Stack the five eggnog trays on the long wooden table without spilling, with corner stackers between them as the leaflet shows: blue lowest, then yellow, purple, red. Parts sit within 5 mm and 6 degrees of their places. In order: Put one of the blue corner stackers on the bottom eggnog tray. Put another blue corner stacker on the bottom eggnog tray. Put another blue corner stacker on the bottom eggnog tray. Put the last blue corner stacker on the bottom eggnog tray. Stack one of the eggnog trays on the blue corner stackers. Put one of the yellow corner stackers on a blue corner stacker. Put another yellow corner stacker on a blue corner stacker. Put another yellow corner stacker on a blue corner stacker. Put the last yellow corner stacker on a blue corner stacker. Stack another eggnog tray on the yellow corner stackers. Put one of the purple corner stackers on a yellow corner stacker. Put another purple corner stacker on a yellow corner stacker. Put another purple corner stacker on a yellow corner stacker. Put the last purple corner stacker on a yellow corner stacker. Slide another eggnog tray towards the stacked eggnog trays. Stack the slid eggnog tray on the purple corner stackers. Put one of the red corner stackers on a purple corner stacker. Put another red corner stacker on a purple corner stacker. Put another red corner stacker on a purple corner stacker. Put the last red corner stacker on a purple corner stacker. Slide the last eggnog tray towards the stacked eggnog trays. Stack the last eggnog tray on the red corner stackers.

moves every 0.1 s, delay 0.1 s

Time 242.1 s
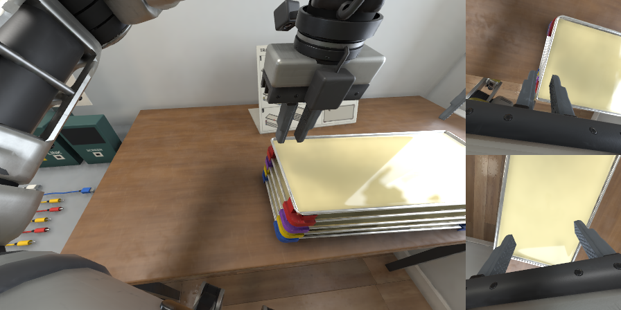C546 R612549312485598490444500583090e620514248 L524548304499599510600500509021e457505318

hold
hold
hold
hold
hold
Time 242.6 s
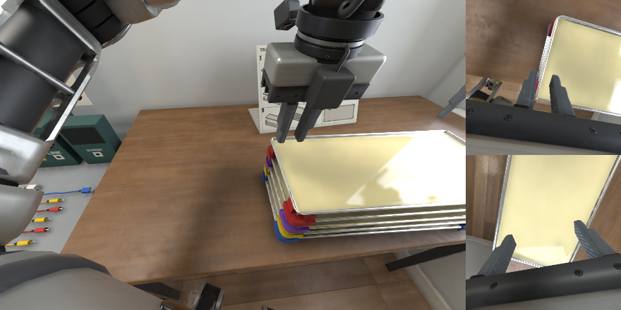C546 R611549312485598490444500583090e620514248 L524548304499599510600500509021e457505318

hold
hold
hold
hold
hold
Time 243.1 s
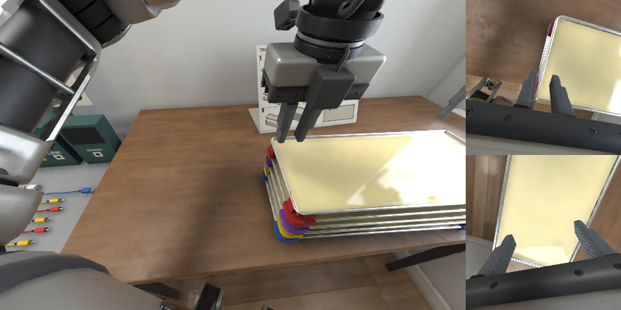C546 R611549312485598490444500583090e620514248 L524548304499599510600500509021e457505318

hold
hold
hold
hold
hold
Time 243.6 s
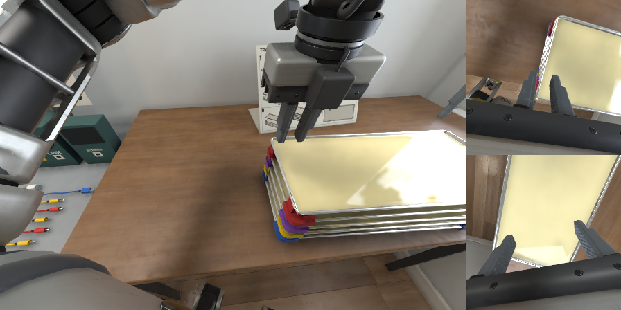C546 R611549312485598490444500583090e620514248 L524548304499599510600500509021e457505318

done
